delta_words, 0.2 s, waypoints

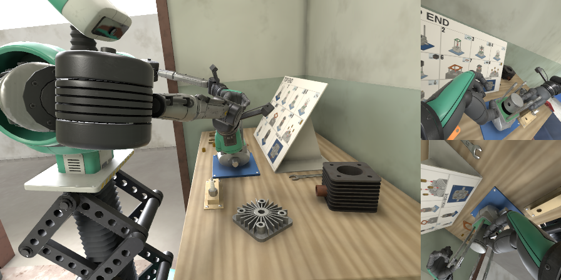R 50 221 733, 0 7 100, 9 99 -7, 1, tips 17 39 124, 23 53 125, 6 57 125, -10 43 58, -22 41 52. L 77 174 892, -16 47 -87, -98 1 18, 13, tips 17 -27 106, 17 -67 108, 6 -44 74, -10 -40 66, -22 -39 59. Base. Camera 347, -3 30 95, 100 9 0

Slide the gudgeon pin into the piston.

R left 1 up 1 near 3 tipaway 0 close 1t498505498i500499500m501494498r500501499l500500499 L away 1 open 1t500501500i500500500m500500500r500500500l500500499 B500500500
